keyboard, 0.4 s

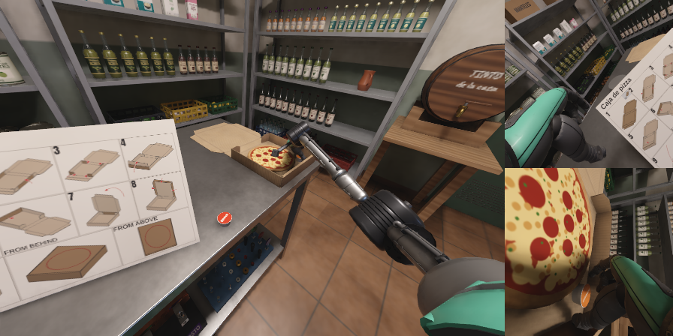R 242 382 654, 59 79 17, -29 1 96, 48, tips 15 4 125, 15 90 125, 6 44 73, -10 40 63, -22 40 58. L -532 86 96, -1 94 34, 8 34 -94, 49, tips 15 -3 124, 15 -90 126, 6 -44 74, -10 -40 66, -22 -39 60. Base. Head -20 25. Camera 1255, 4 58 82, 100 -6 0

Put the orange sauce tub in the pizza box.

R> r11 s1 z4 thumb 0 -1 -1 middle 0 0 1 ring 0 0 2 little 0 0 1 L> a5 f4 w25 i1 e7 j5
